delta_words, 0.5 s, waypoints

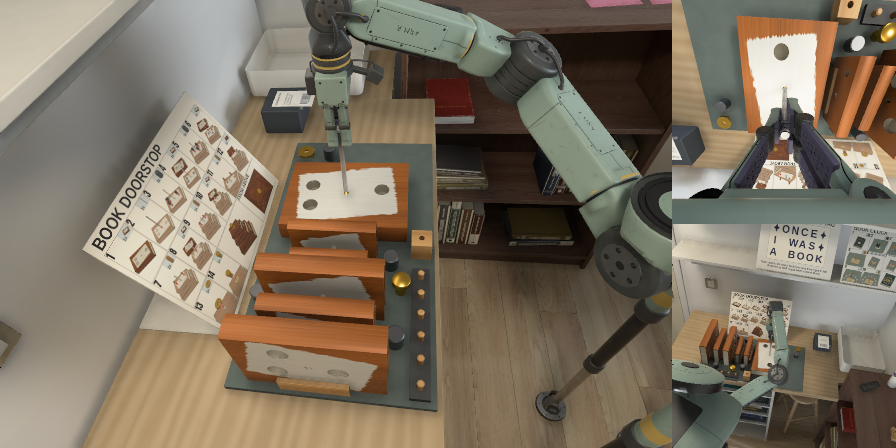R -41 490 642, 0 100 1, -8 1 -100, 6. Base. Camera 1570, -8 76 65, 100 10 0

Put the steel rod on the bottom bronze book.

R right 1 down 1 near 1 cw 35 close 6 B500500500
